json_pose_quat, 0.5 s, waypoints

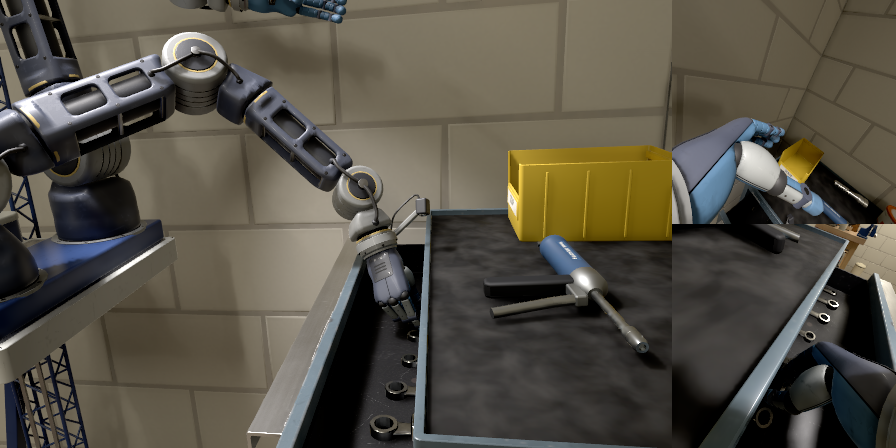R 781 52 869, 47 23 -85, -1 -96 -26, 10, tips 12 23 105, 12 55 105, 6 37 56, -8 35 50. L 635 159 1345, 82 -46 -34, -48 -87 2, 81, tips 13 10 103, 18 -89 104, 3 -89 105, -11 -90 102. Camera 809 -698 1235, -19 94 -27, 98 18 -7
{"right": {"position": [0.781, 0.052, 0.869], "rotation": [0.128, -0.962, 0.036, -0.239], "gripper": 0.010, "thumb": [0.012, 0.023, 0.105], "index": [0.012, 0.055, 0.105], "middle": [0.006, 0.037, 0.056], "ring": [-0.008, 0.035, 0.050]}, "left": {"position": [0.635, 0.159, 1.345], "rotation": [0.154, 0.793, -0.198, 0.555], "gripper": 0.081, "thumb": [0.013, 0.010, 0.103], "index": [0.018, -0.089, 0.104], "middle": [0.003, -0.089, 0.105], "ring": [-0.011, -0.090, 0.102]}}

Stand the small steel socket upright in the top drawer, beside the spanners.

{"right": {"position": [0.763, 0.051, 0.925], "rotation": [0.125, -0.962, 0.029, -0.242], "gripper": 0.000, "thumb": [0.013, 0.032, 0.103], "index": [0.014, 0.047, 0.104]}, "left": {"rotation": [0.153, 0.793, -0.198, 0.555]}}
